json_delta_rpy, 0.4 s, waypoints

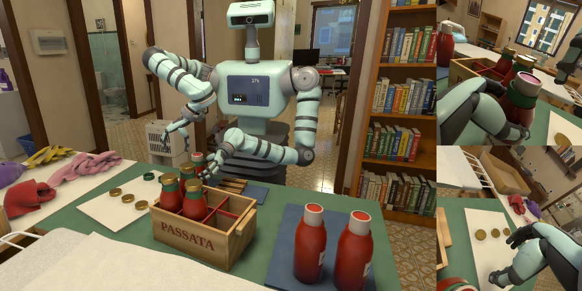R 500 -127 207, 0 0 -100, 35 -94 0, 54, tips 13 6 104, 18 72 105, 3 73 105. L 482 -55 127, 56 -71 -43, -79 -62 0, 59, tips 12 -4 105, 18 -74 105, 4 -77 105. Base. Camera 1214 334 534, -86 -37 -36, -38 92 -3

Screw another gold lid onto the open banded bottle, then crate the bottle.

{"right": {"position": {"x": 18.6, "y": -94.6, "z": -49.7}, "rotation": {"roll": 0.0, "pitch": 0.0, "yaw": 24.8}, "thumb": {"thumb_x": 0.1, "thumb_y": -0.3, "thumb_z": 0.0}, "index": {"index_x": -0.1, "index_y": 0.1, "index_z": 0.1}, "middle": {"middle_x": 0.0, "middle_y": 0.7, "middle_z": 0.0}}, "left": {"position": {"x": -0.3, "y": -0.4, "z": 0.8}, "rotation": {"roll": 0.1, "pitch": 0.0, "yaw": 0.0}, "grip": 0.54, "thumb": {"thumb_x": 2.9, "thumb_y": -37.0, "thumb_z": -8.0}, "index": {"index_x": -0.7, "index_y": 24.5, "index_z": -3.0}, "middle": {"middle_x": 1.0, "middle_y": 13.2, "middle_z": -1.2}}, "base": {"forward": 0.1, "left": 0.2, "turn_left": 0.0}}
